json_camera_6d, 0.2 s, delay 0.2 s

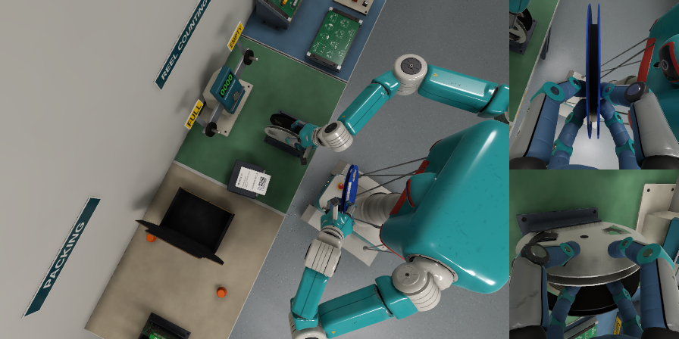R 141 -114 1144, -46 -8 88, -25 -94 -22, 42, tips 0 -28 123, 28 0 123, 0 27 123, -28 0 123. L 251 102 923, 44 -48 76, 57 -50 -65, 13, tips 0 12 122, 14 0 122, 0 -14 122, -13 0 122. Base. Camera 1279, 0 -15 -99
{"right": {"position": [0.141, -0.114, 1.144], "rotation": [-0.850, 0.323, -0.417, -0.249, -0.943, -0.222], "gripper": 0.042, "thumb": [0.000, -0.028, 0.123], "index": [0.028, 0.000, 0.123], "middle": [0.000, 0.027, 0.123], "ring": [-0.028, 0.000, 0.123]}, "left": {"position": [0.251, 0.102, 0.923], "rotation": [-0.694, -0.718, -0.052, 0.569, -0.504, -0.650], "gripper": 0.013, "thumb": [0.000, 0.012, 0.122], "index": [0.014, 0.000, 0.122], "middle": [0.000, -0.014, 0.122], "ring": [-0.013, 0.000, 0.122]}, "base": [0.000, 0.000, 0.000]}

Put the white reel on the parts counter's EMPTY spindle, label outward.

{"right": {"position": [0.142, -0.114, 1.145], "rotation": [-0.850, 0.323, -0.417, -0.249, -0.943, -0.221], "gripper": 0.030, "thumb": [0.000, -0.021, 0.123], "index": [0.022, 0.000, 0.123], "middle": [0.000, 0.022, 0.123], "ring": [-0.022, 0.000, 0.123]}, "left": {"position": [0.251, 0.102, 0.923], "rotation": [-0.695, -0.718, -0.052, 0.568, -0.503, -0.651], "gripper": 0.000, "thumb": [0.000, -0.009, 0.108], "index": [-0.017, 0.000, 0.099], "middle": [0.000, 0.017, 0.099], "ring": [0.017, 0.000, 0.099]}, "base": [0.000, 0.000, 0.000]}
